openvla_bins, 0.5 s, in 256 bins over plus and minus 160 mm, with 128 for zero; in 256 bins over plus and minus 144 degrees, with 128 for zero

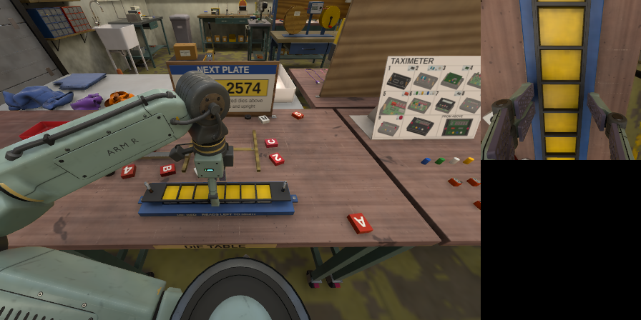R -63 75 439, -1 71 71, 1 71 -71, 68. Base. Head 0 45. Camera 420, 0 -71 -71

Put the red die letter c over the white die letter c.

129 119 121 128 127 127 135 128 128 128 128 128
